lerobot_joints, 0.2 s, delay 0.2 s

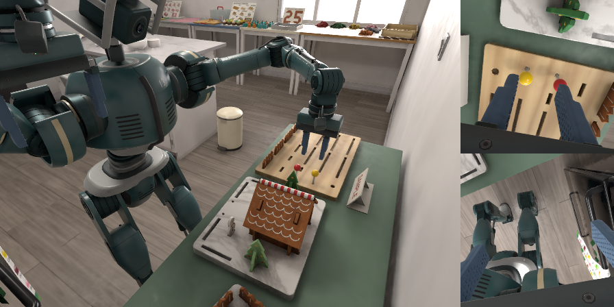R joints 157 55 -106 112 -39 112 -118, 270 -239 393, 0 0 -100, 0 -100 0, 110. L joints 111 54 -107 97 102 -88 -41, 478 284 152, 0 -1 -100, -99 -14 0, 40. Torso joints 364. Base. Camera 700 -355 573, -53 64 -55, 77 64 -1
{"right_j1.pos": 157.3, "right_j2.pos": 55.4, "right_j3.pos": -106.4, "right_j4.pos": 112.2, "right_j5.pos": -39.1, "right_j6.pos": 112.0, "right_j7.pos": -118.3, "right_grip.pos": 100, "left_j1.pos": 111.0, "left_j2.pos": 53.5, "left_j3.pos": -107.5, "left_j4.pos": 96.6, "left_j5.pos": 102.4, "left_j6.pos": -88.1, "left_j7.pos": -41.2, "left_grip.pos": 37, "t1.pos": 363.8, "forward.pos": 0.0, "left.pos": 0.0, "turn_left.pos": 0.0}

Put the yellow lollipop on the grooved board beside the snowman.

{"right_j1.pos": 157.3, "right_j2.pos": 55.4, "right_j3.pos": -106.4, "right_j4.pos": 112.3, "right_j5.pos": -39.1, "right_j6.pos": 112.0, "right_j7.pos": -118.3, "right_grip.pos": 100, "left_j1.pos": 104.6, "left_j2.pos": 56.5, "left_j3.pos": -109.0, "left_j4.pos": 94.6, "left_j5.pos": 97.6, "left_j6.pos": -82.5, "left_j7.pos": -45.7, "left_grip.pos": 37, "t1.pos": 364.0, "forward.pos": 0.0, "left.pos": 0.0, "turn_left.pos": 0.0}
